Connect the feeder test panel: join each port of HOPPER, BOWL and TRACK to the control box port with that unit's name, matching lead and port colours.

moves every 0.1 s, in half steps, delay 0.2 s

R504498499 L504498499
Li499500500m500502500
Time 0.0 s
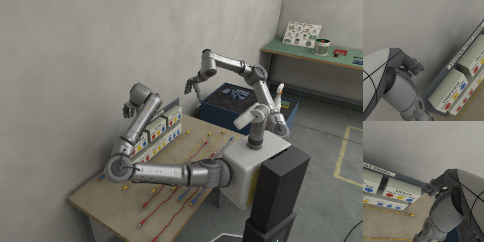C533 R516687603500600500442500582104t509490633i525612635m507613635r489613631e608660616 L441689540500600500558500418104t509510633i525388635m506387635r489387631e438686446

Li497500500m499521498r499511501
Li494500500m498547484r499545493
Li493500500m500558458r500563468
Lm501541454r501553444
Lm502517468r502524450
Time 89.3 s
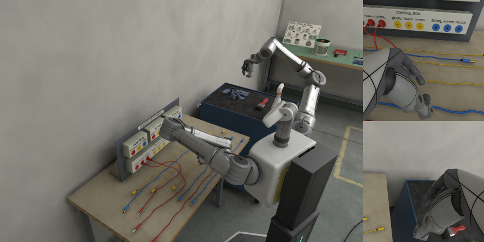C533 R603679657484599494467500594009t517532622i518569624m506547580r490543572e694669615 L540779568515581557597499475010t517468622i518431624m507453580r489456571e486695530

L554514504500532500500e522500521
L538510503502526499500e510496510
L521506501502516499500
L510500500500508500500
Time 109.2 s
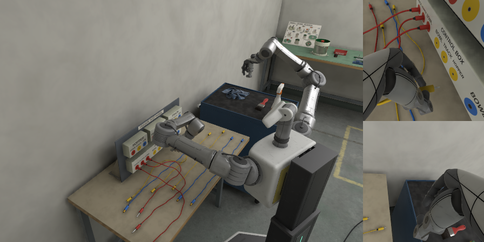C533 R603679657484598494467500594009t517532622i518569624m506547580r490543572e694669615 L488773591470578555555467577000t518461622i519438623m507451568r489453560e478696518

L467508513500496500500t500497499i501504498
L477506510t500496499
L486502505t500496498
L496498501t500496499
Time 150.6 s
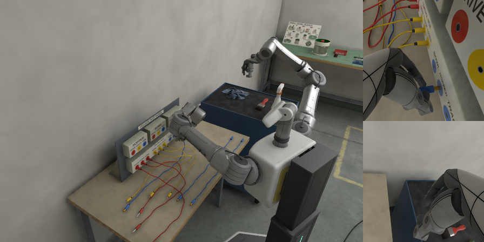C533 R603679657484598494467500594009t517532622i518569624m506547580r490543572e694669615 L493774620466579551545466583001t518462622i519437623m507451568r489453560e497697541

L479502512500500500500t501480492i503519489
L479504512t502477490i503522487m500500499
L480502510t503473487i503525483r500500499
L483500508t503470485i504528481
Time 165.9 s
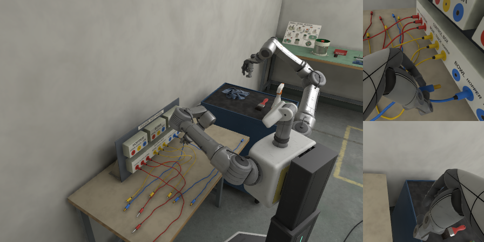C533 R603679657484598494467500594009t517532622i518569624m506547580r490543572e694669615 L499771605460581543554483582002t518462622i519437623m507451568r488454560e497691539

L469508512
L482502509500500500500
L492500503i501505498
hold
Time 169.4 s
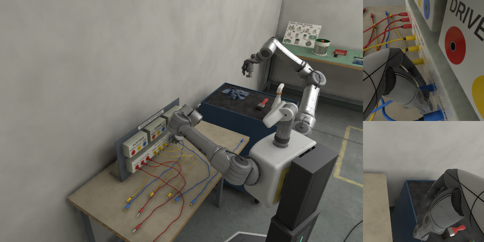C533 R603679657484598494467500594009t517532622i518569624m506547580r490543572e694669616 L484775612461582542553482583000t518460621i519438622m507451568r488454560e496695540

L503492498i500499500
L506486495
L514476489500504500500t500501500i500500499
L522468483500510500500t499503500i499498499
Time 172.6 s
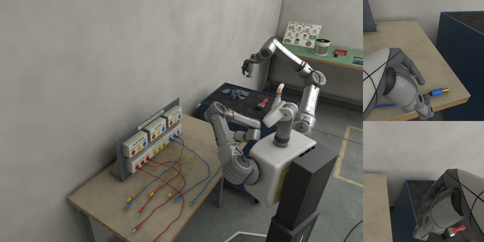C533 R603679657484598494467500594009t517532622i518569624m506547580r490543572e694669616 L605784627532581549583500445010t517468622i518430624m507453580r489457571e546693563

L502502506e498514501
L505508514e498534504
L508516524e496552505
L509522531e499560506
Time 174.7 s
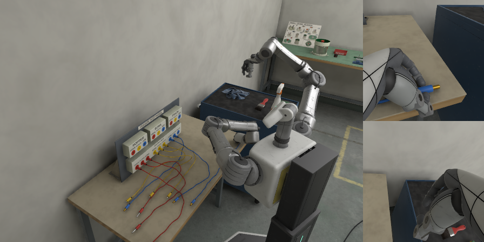C533 R603679657484598494467500594009t517532622i518569624m506547580r490543572e693670616 L607793635533581549583500445004t517464622i519435623m507453580r489457571e543715563

Lt500497499i501504498m500500499r500500499
L500502497t501492497i502509496m500500496r500500497
Lt501488496i502512494
Lt501489497m500500497r500500497
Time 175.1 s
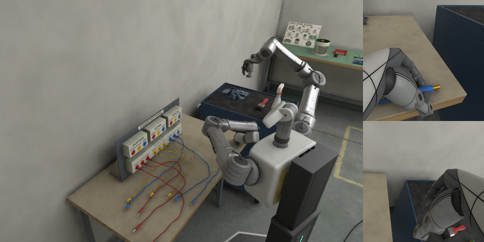C533 R603679657484598494467500594009t517532622i518569624m506547580r490543572e693670616 L607793635533581549583500445003t517464622i519436624m507453580r489457571e543715563

Lt501488497m500500497r500500497
Lt501489496m500500497r500500497
L499496498t501489496m500500497r500500497e496508498
L498490497t501489496m500500497r500499497e493512498
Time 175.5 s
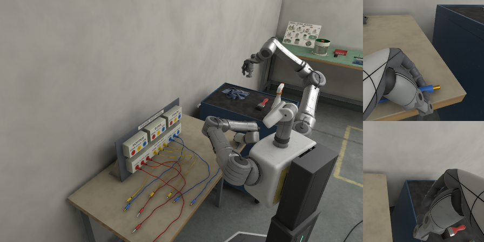C533 R603679657484598494467500594009t517532622i518569624m506547580r490543572e694670616 L607794635533581549583500444001t518462621i519438623m507453575r489457567e543716563

L496476495t501491497i502508496m500500497r500499497e488510497
L492464496501496502500t500495499i501505498m500500497r500499497e485500497
L478460494500490500500i500503499m500500497e489486499
L460466491500480500500t500496499m500499498r500499498e490470500
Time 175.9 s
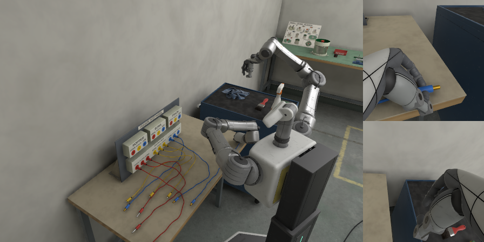C533 R603679657484598494467500594009t517532622i518569624m506547580r490543572e694669616 L607792635533581549583500445001t518462621i519438623m507452571r489456563e541717563

L443474489502472499500m500499498r500498499
L432482487499466498500t500495499i501505498
L423486486499462498500t500494498i501507497
L422488485499460498500t501492497i502508496
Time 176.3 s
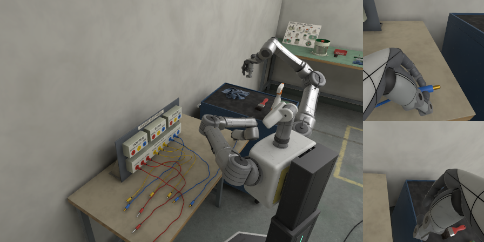C533 R603679657484598494467500594009t517532622i518569624m506547580r490543572e693670616 L599785634526580554590500456002t518462622i519437623m507452568r489454561e537712562

L423488486499460498500t501491497i502509496
L425488488499462498500t501490496i502510495
L423488489500462500500t501489496i502511494
L422488487498460501500t501489496
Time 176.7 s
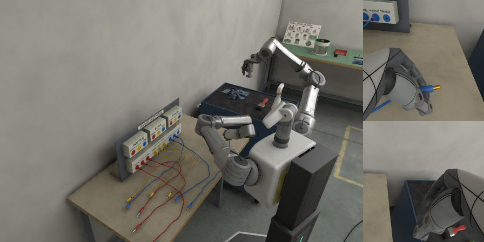C533 R603679657484598494467500594009t517532622i518569624m506547580r490543572e693670616 L582782631512581558599498483002t518462622i519438623m507451568r489453561e532711561

L423488486497460500500t501488497
L423488486499462498500t501488496i501511495e482492494
L423488489500462500500t501490497i501509496e490478497
L423486489500462500500t501492497i501508496r500500499e492478499
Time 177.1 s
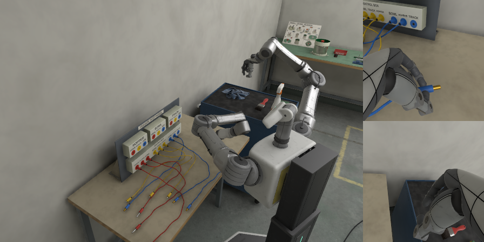C533 R603679657484598494467500594009t517532622i518569624m506547580r490543572e694670616 L563780629494581558599497515001t518462622i520438623m507451568r489453561e525710559

L425488488499462498500t501491497i501510496
L423488489499462498500t500494498i500506497e486494495
L421486490500460500500t501496499i501505498e493486498
Re497502502 L424486491502460499500i501505498e496478498
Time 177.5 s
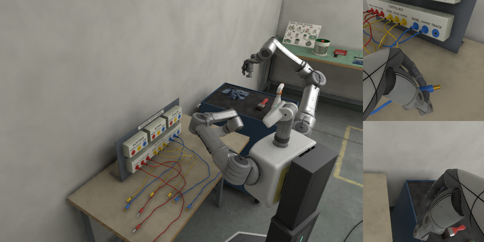C533 R603679657484598494467500594009t517532622i518569624m506547580r490543572e694669616 L546777627479581554591496542001t518462622i519438623m507451568r489453560e522707557

L425486488502462499500e496480498
L423486489500462497500t501494498r500500501
L423484492499462498500t501493498i501507497
L423490489499464498500t501495498i501505498e497498500
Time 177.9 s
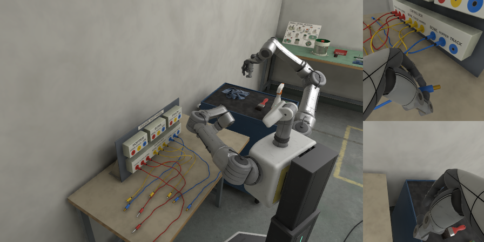C533 R603679657484599494467500594009t517532622i518569624m506547580r490543572e694669616 L531776625466581547577495563002t518462622i519437624m507451568r489453560e520703557

L428492495500468500500e504498502
L434494503502474499500t501494498
L446502509500486500500
L455504514500494500500t501493498i501507497
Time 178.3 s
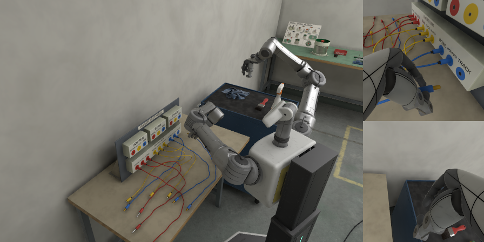C533 R603679657484599494467500594009t517532622i518569624m506547580r490543572e694669616 L514773624456582537558494581002t518462622i519437624m507451568r489453561e518702556

L470504513t501492497i501508496
L482502509t501491497i501509495
L491500502t501492497i501508496
L496500498t501495499i501505498r500500499
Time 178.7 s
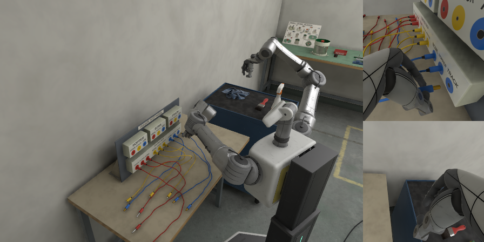C533 R603679657484599494467500594009t517532622i518569624m506547580r490543572e694669615 L504774627454583533551494586002t518462622i519437624m507451568r489453561e519705556

hold
L500498497
hold
hold
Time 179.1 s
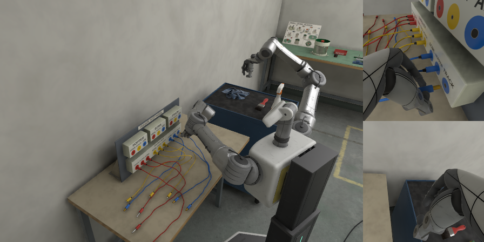C533 R603679657484598494467500594009t517532622i518569624m506547580r490543572e694669615 L503775627454582533552494585002t518462622i519437624m507451568r489453560e519705556

L502498496
hold
hold
L500498497
hold
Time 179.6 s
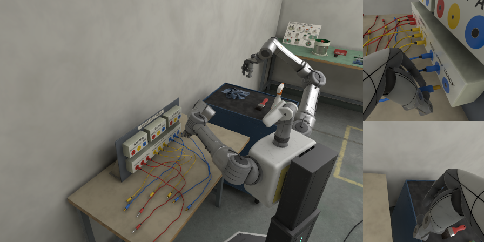C533 R603679657484598494467500594009t517532622i518569624m506547580r490543572e694669615 L503775628454582533552494585002t518462622i519437624m507451568r489454560e519705556

hold
L498496497
L496496498499500498500
L493496501498498497500
L491496502499498496500
L490496503
L490498503499500498500
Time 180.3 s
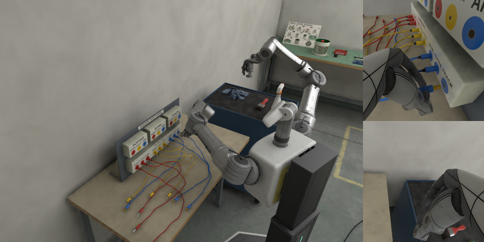C533 R603679657484598494467500594009t517532622i518569624m506547580r490543572e694669615 L503774628455583532551495586002t518462622i519437624m507451568r489454560e520705557

L491498502
L493498501
hold
hold
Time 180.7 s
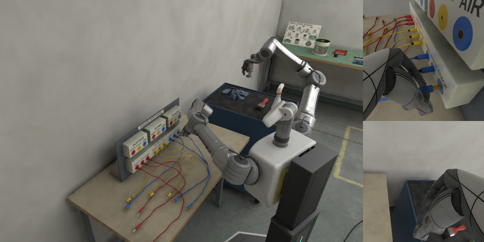C533 R603679657484598494467500594009t517532622i518569624m506547580r490543572e694669615 L500774629456584531551495586002t518462622i519437624m507451568r489454560e521706557

hold
L494496499t501491497i501509496m500500502r500500502
L490496503t502485494i503514493
L485500507t502483493i503516491m500500501r500500501
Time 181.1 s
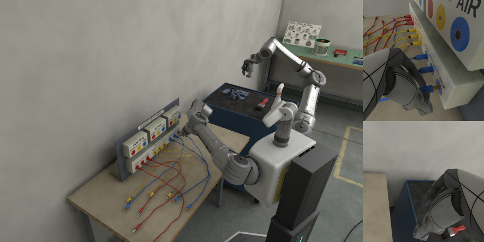C533 R603679657484598494467500594009t517532622i518569624m506547580r490543572e694669615 L500774629456584531551495586002t518462622i519437624m507451568r489454560e521706557

L477502510t503480492i504519489m500500499
L475502510t503478490i505522487r500500499
L477502510t503474488i505525484
Lt503471486i506528481
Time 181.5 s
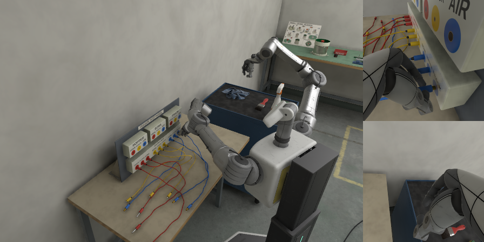C533 R603678657484598495467500594009t517532622i518569624m506547580r490543572e694669615 L498774631456584531551495586000t518461621i519438623m507452569r489454561e523707558

L482500506t504468483i507530478
L485498504t504467482i507531477
L488498501t504467482
Lt504467482
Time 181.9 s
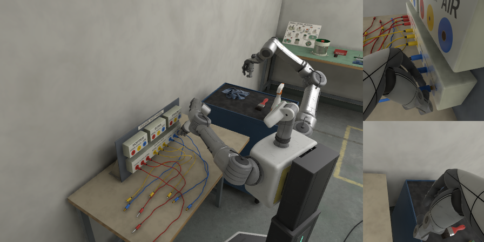C533 R603678657484598495467500594009t517532622i518569624m506547580r490543572e694669616 L498774632456584531551495586000t518461621i519438622m507452568r489454560e524708558

Lt504467482
Lt504467482
Lt504467482
Lt503474487i506525484
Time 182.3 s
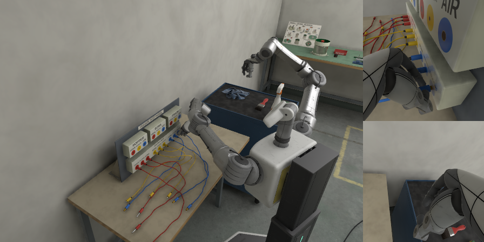C533 R603678657484598494467500594009t517532622i518569624m506547580r490543572e694669616 L498774632456584531551495586000t518460621i519438622m507452568r489454560e523708558

L494496499t501491497i502510496
L500496497t500501500i500500501
Li500499500
L500498497t500501500
L507498492501502502500t500501500i500500499
L513500487502504503500t500502500i500498500
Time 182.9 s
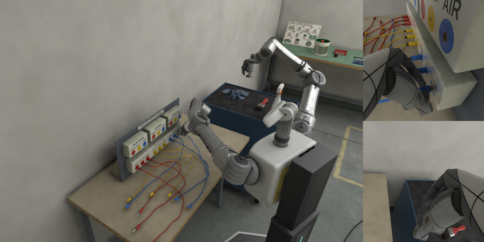C533 R602679657484599494467500594009t517532622i518569624m506547580r490543572e694669616 L498774632456584531551495586002t518462621i519436623m507452568r489454560e523707558

L516502482504506505500i500498499
L517502479505506506500
L514500482504504505500
L510500487
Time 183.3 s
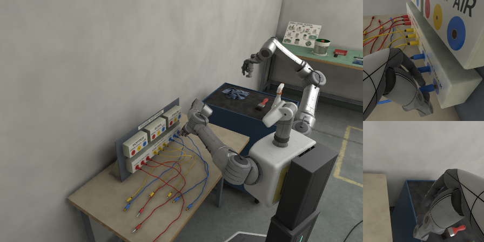C533 R603679657484598494467500594009t517532622i518569624m506547580r490543572e694669615 L500775630455582534553494584005t517464621i519434623m507452568r489454560e520706557

L504500492500500500500t500501500i500500501m500501504r500502504
Lt500502500i500499501m500502508r500503507
Lm500502508r500503507
Lt500501501m500500507r500501506
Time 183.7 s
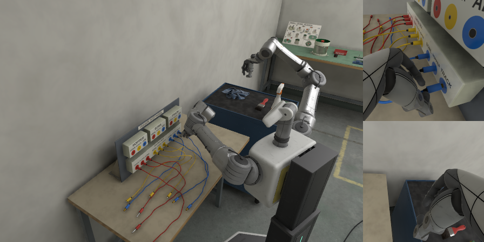C533 R603679657484598494467500594009t517532622i518569624m506547580r490543572e694669615 L502775628454581536555494583005t517464621i519434622m507452569r489454561e518704556

Lt500500501i500500501m499499505r500500505
Lt501496501i500504501
L500498497t501495500
Lt501495500i500505500
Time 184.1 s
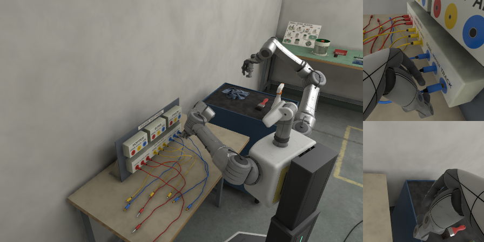C533 R603679657484598494467500594009t517532622i518569624m506547580r490543572e694669615 L502775628454581536555494583007t517466622i519433623m507453579r489457570e518704556

Lt501495500i500506500
Lt501495500
Lt500499500i501506500
Lt500495498i501506497r500500499
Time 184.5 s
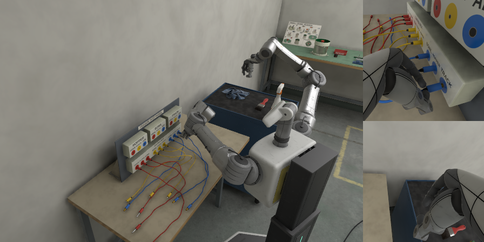C533 R603679657484598494467500594009t517532622i518569624m506547580r490543572e694669615 L502775628454581536555494583000t518460623i519438624m506453580r489457572e518704556

Lt502485493i503514491m500500497r500500497
Lt503475488i505522485
Lt503473487i505524484m500500496r500500497
Lt503473487m500500497r500500497
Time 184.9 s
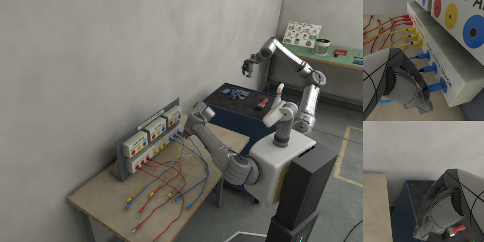C533 R603679657484598494467500594009t517532622i518569624m506547580r490543572e694669615 L502775628454581536555494583000t518460623i519440624m506453578r489457570e518704556

L501496494t503474487m500500497r500500497
Lt503474487m500500497r500500497
L499498496t503474487m500500497r500499497
L496498498t503474487m500500497r500499497
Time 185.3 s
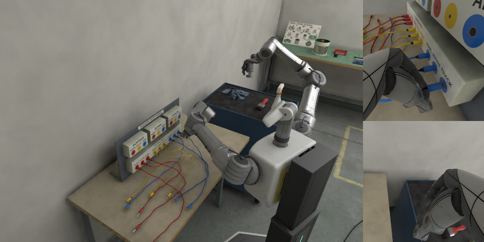C533 R603679657484598494467500594009t517532622i518569624m506547580r490543572e694669615 L502775628454581536555494583000t518459623i519440624m507453575r489457566e518704556

L491498502501500502500t503474487m500500497r500499497
L484498505t503474486m500500497r500499497
L476496508t503474486m500499497
L475496510t503474486r500499499
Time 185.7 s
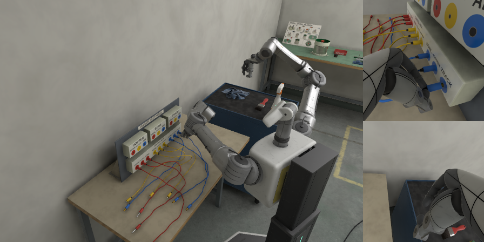C533 R603678657484598494467500594009t517532622i518569624m506547580r490543572e694669615 L502775628454581536555494583000t518459623i519440624m507453571r489455563e518705556

L476498508t503474487r500499499
L479498506501500502500t503474487
L488500501t503474487
L496496498t503474487
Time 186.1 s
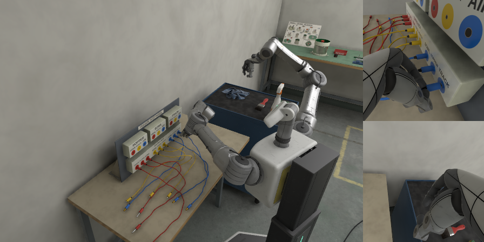C533 R604678657483598495467500594009t517532622i518569624m506547580r490543572e694669616 L501775629454581536555494583000t518459623i519440624m507452568r489454561e519705556

L498496497t503474487
L499496496t503474487
Lt503474487
L498496497t503474487
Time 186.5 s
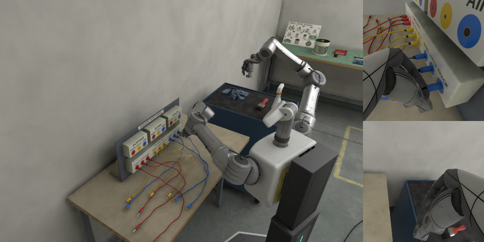C533 R603679657484599494467500594009t517532622i518569624m506547580r490543572e694669616 L501775629453581536556495583000t518459623i519441624m507452568r489454560e519705556

Lt503474487
Lt503475487i505523485
Lt502482491i504516490m500500502r500501503
Lt500497497i501502497m500500505r500503506
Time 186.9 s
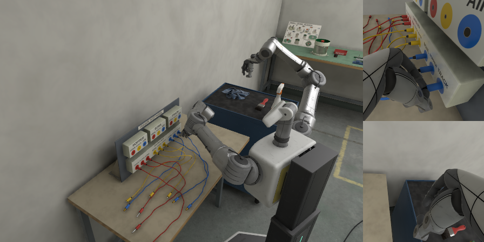C533 R603679657484598494467500594009t517532622i518569624m506547580r490543572e694669616 L501775629453581536555495583000t518458623i519441624m507452568r489454560e519705556

Lt499508499i499491500m500503509r500501508
Lt499510499i499490500m500501509r500500507
Lt498510500i498490501r500500506
Lt499504500i499496500m500499504r500501503
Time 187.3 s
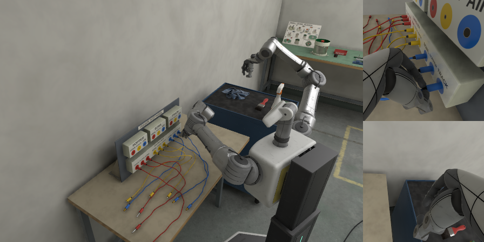C533 R603679657484598494467500594009t517532622i518569624m506547580r490543572e694669616 L501775629453580536555495583001t518462622i519436623m507454575r489456567e519705556

hold
Lt500499500i500501500
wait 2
L502496496i500501500
L504492495
L507482489500502500500
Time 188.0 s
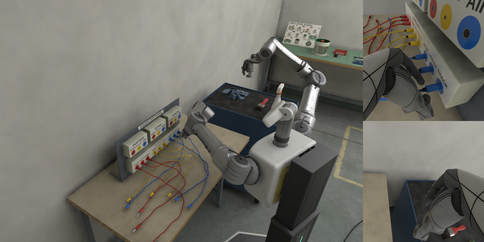C533 R603679657484598494467500594009t517532622i518569624m506547580r490543572e694669615 L501775629453580537555495583011t517468622i518430624m507453580r489457571e519705556

L512468486499504498500
L515452486498512497500
L516440485496522495500
L512432480494528495500
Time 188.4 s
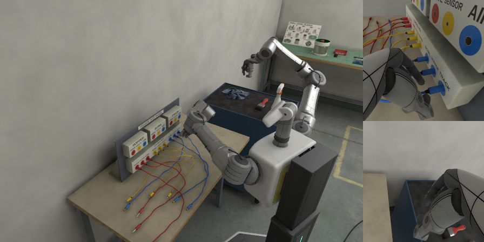C533 R603679657484598494467500594009t517532622i518569624m506547580r490543572e694669615 L502771628454581537557495582010t517468622i518430624m507453580r489457571e517702555

L506426475492534493500
L491424466491536495500
L476426453489536496500
L465428441489536496500
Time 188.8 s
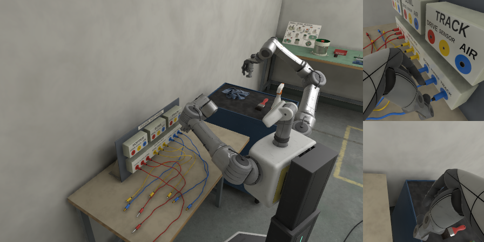C533 R603679657484598494467500594009t517532622i518569624m506547580r490543572e694669615 L505758625465584542572495569010t517468622i518430624m507453580r489457571e509688549

L457426435489536496500
L454426432489536496500
L454428432490536497500
L453426433490536497500
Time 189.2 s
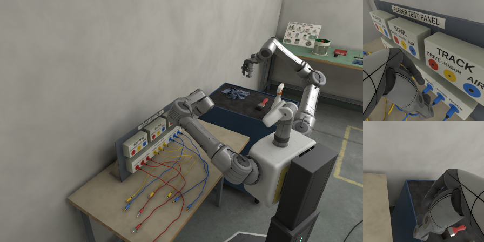C533 R603679657484598494467500594009t517532622i518569624m506547580r490543572e694669616 L499742613479588543588498547010t517468622i518430624m507453580r489457571e495674532

L454426434489534496500
L454428434488534497500
L454428434489536499500
L456428433490536500500
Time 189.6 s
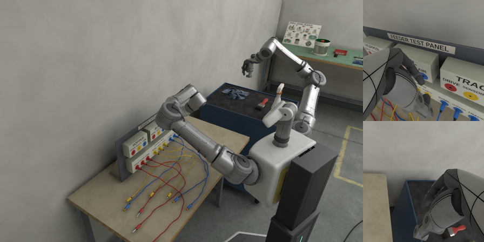C533 R603679657484598494467500594009t517532622i518569624m506547580r490543572e694669615 L490727599492591540597498523010t517468622i518430624m507453580r489457571e483664509

L454426432490536500500
L456426433490536503500
L457428435491536505500
L457430435491536505500
